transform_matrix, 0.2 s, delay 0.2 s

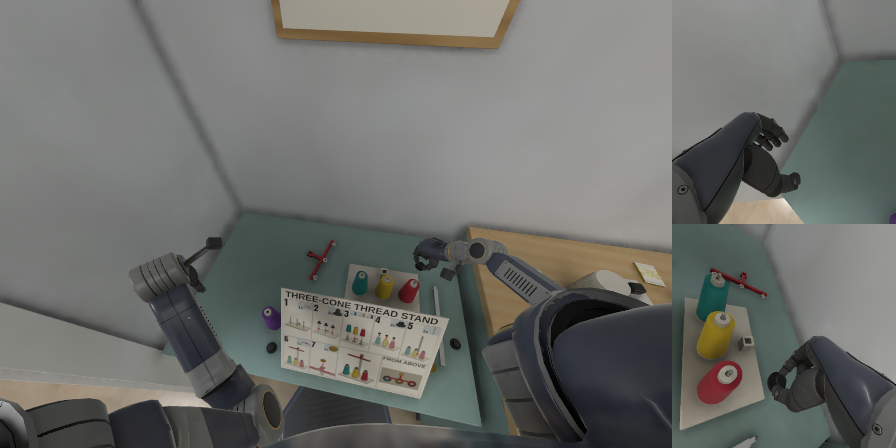R 426 -363 137, 0 -1 -100, 87 49 0, 7, tips 15 31 124, 15 61 125, 6 45 63, -10 42 56, -22 41 51. L 422 318 257, 0 0 -100, -76 -64 0, 50, tips 15 -15 124, 21 -79 126, 4 -79 125, -12 -80 122, -27 -82 109. Base. Camera 107 -14 823, 61 -10 -78, -16 -99 0
right matrix: -0.491 0.871 0.002 0.426 0.871 0.491 -0.006 -0.363 -0.006 -0.001 -1.000 0.137; gripper: 0.007; thumb: 0.015 0.031 0.124; index: 0.015 0.061 0.125; middle: 0.006 0.045 0.063; ring: -0.010 0.042 0.056; little: -0.022 0.041 0.051
left matrix: 0.644 -0.765 0.001 0.422 -0.765 -0.644 -0.002 0.318 0.002 0.001 -1.000 0.257; gripper: 0.050; thumb: 0.015 -0.015 0.124; index: 0.021 -0.079 0.126; middle: 0.004 -0.079 0.125; ring: -0.012 -0.080 0.122; little: -0.027 -0.082 0.109
base: 0.000 0.000 0.000

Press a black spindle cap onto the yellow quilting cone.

right matrix: -0.595 0.804 0.005 0.403 0.804 0.595 0.000 -0.278 -0.003 0.004 -1.000 0.184; gripper: 0.000; thumb: 0.016 0.043 0.121; index: 0.017 0.049 0.122; little: -0.021 0.042 0.051
left matrix: 0.644 -0.765 0.001 0.421 -0.765 -0.644 -0.002 0.318 0.002 0.001 -1.000 0.257; thumb: 0.015 -0.014 0.124
